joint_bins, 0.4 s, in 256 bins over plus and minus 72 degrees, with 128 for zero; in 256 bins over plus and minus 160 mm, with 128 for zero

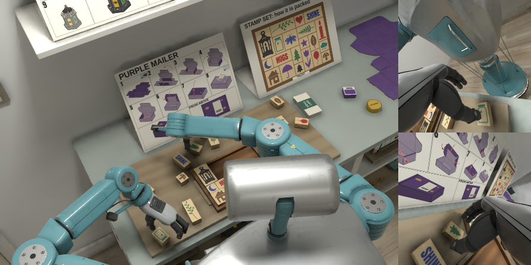R joints 100 -10 -98 44 59 -94 105, 644 -24 73, -1 0 -100, 64 -77 0, 56, tips 15 11 124, 21 82 126, 4 82 125. L joints 104 58 -96 119 125 -74 -75, 355 180 101, 0 0 -100, 64 77 0, 66, tips 16 -6 125, 21 -87 125, 4 -87 126. Torso joints 230. Base. Camera -226 267 1182, 61 -22 -76, -39 -92 -5

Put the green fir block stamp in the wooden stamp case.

128 128 128 128 128 128 128 150 128 128 128 128 128 128 128 128 128 128 128 128 128 128 128 128 175 128 128 128 128 128 128 128 128 128 128 128 128 128
